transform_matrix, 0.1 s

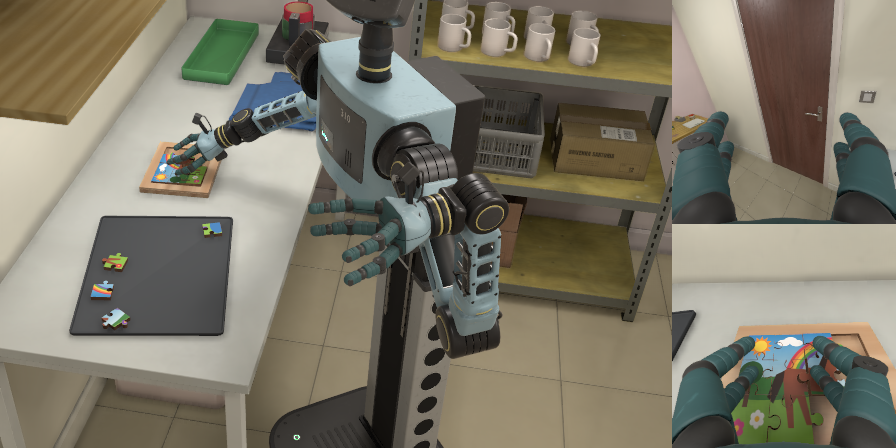R 258 -654 58, 75 -39 -53, -49 -87 -6, 59, tips 19 -38 131, 19 38 131, -19 38 131, -19 -38 131. L 360 470 627, 99 -8 -7, -9 -99 -12, 112, tips 19 66 131, 19 -66 131, -19 -66 131, -19 66 131. Base. Camera 802 1316 1381, -37 -71 -60, -90 43 4
right matrix: 0.437 -0.494 0.752 0.258 -0.303 -0.868 -0.394 -0.654 0.847 -0.056 -0.529 0.058; gripper: 0.059; thumb: 0.019 -0.038 0.131; index: 0.019 0.038 0.131; middle: -0.019 0.038 0.131; ring: -0.019 -0.038 0.131
left matrix: 0.060 -0.089 0.994 0.360 -0.126 -0.989 -0.081 0.470 0.990 -0.121 -0.071 0.627; gripper: 0.112; thumb: 0.019 0.066 0.131; index: 0.019 -0.066 0.131; middle: -0.019 -0.066 0.131; ring: -0.019 0.066 0.131
base: 0.000 0.000 0.000

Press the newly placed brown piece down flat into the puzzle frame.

right matrix: 0.434 -0.495 0.753 0.257 -0.305 -0.867 -0.394 -0.655 0.848 -0.058 -0.528 0.056; gripper: 0.060
left matrix: 0.061 -0.089 0.994 0.360 -0.127 -0.989 -0.081 0.470 0.990 -0.121 -0.072 0.628
